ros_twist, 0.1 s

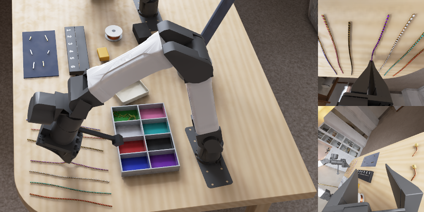R 308 -378 111, 75 61 -25, 37 -70 -61, 75. L 418 252 21, 30 -12 -95, 36 93 0, 2. Camera 507 1007 1100, -25 -61 -75, -96 28 9

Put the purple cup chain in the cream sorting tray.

right_twist: {linear: {x: 0.000, y: 0.000, z: 0.000}, angular: {x: 0.00, y: 0.00, z: 0.00}}
right_gripper: {position: 0.075}
left_twist: {linear: {x: 0.008, y: -0.003, z: 0.195}, angular: {x: 0.01, y: 0.05, z: -0.20}}
left_gripper: {position: 0.002}
